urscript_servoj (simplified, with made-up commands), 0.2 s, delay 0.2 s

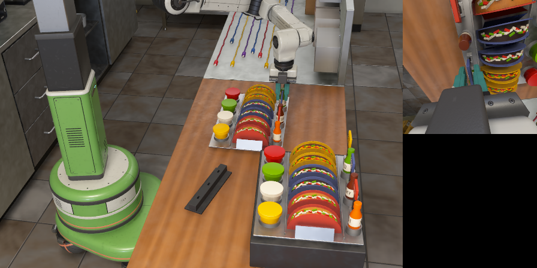R joints -31 76 95 104 -75 -90 28, 720 -169 925, 0 1 -100, -98 22 0, 18. Torso joints 458. Base. Camera 440 -1820 1917, -1 82 -57, 100 -2 -4
servoj([-0.5392, 1.3205, 1.6521, 1.8223, -1.3014, -1.5664, 0.4966])
rq_move(205)
set_torso([0.458])
set_base([0.000, 0.000, 0.0000])

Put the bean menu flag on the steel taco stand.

servoj([-0.5389, 1.3271, 1.6428, 1.8265, -1.3101, -1.5744, 0.4947])
rq_move(96)
